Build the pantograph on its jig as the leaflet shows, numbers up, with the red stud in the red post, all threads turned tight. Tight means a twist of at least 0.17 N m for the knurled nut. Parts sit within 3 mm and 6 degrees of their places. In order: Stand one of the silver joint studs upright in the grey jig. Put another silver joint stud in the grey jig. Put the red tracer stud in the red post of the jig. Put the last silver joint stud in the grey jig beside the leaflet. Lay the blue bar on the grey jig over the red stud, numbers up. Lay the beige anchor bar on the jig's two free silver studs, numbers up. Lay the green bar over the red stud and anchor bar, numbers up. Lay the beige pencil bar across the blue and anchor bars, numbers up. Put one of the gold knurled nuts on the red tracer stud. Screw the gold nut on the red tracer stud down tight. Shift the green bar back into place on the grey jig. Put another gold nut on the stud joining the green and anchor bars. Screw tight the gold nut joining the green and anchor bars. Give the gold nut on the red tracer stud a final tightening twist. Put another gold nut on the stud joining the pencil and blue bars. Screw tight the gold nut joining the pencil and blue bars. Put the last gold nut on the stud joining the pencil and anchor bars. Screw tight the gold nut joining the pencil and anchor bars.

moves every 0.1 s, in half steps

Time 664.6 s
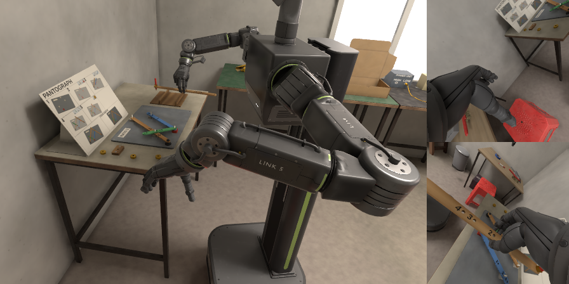C532 R471626571500600500472500404016t512524604i520552606m505553605r491536548l482535543e547566599 L483606368500600500593500462081t513510603i518411604m503410605r489410602l476412586e576574344

hold
hold
hold
R496502502500512500500
R490508508500524500500
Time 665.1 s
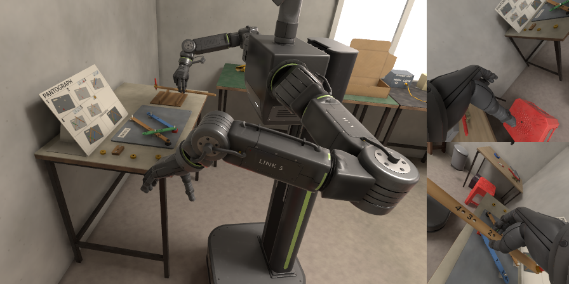C532 R471626571500600500469500405016t512524604i520552606m505553605r491536548l482535543e547566599 L483606367500600500593500462081t513510603i518411604m503410605r489410602l476412586e576574344

R481516515500542500500
R476522518500556500500
R470524521501566502500
R469526522501572502500
R469526522501574502500
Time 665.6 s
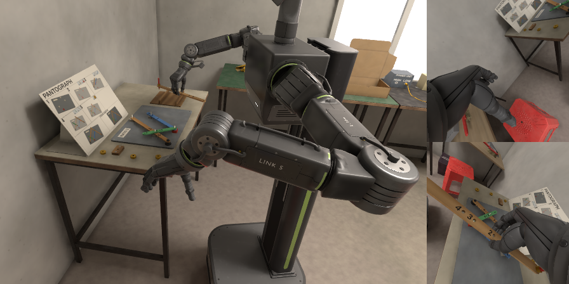C532 R465631575501600500433501426016t512524604i520552606m505553605r491536548l482535543e548565599 L483606368500600500593500462081t513510603i518411604m503410605r489410602l476412586e576574344

R469526522499574503500
R467526523501574502500
R467526523501574502500e490494499
R467526523501574502500e483496498
R466526521502572504500e477502499
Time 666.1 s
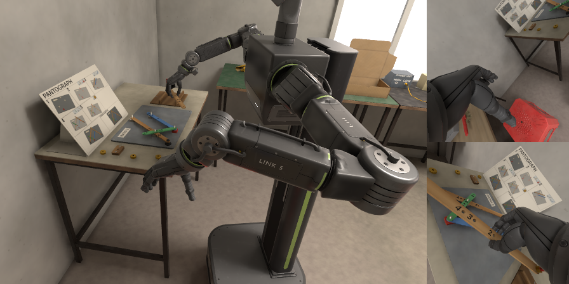C532 R459636580502600500407502464016t512524604i520552606m505553605r491536548l482535543e547564600 L483606368500600500593500462081t513510603i518411604m503410605r489410602l476412586e576574344

R466526521502572504500e472506499 Le498502501
R466526521502572504500
R464524522502574504500
R465526524502574504500
R465524524502574504500
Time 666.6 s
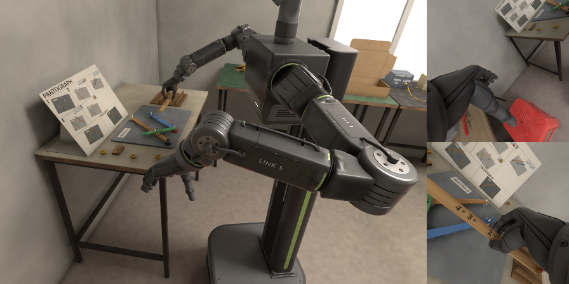C532 R451643584501600500402501520016t512524604i520552606m505553605r491536548l482535543e539565599 L483606368500600500593500462081t513510603i518411604m503410605r489410602l476412586e576574344

R465524524502574504500
R465524524502576504500
R465526524502576504500
R465526524503574501500
R465526524503574501500
